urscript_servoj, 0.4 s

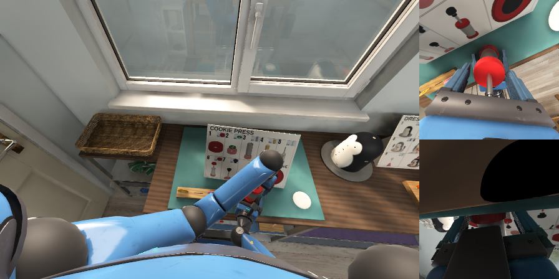R joints -43 -24 89 -79 -57 -73, 390 -178 32, 87 -32 -38, 34 94 0, 94. L joints -52 25 84 0 -108 -167, 389 -178 161, 0 -1 -100, -63 -78 1, 78. Torso joints 767. Base. Camera 103 5 883, 58 4 -81, 7 -100 0
servoj([-0.7494, -0.4192, 1.5515, -1.3773, -0.9977, -1.2813]) # right
rq_move(0) # right
servoj([-0.9020, 0.4365, 1.4608, 0.0063, -1.8933, -2.9159]) # left
rq_move(42) # left
set_torso([0.767])
set_base([0.000, 0.000, 0.0000])

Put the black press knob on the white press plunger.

servoj([-0.7483, -0.4201, 1.5521, -1.3777, -0.9965, -1.2811]) # right
servoj([-0.9015, 0.4390, 1.4568, 0.0063, -1.8909, -2.9161]) # left
set_torso([0.807])
set_base([0.000, 0.000, 0.0003])
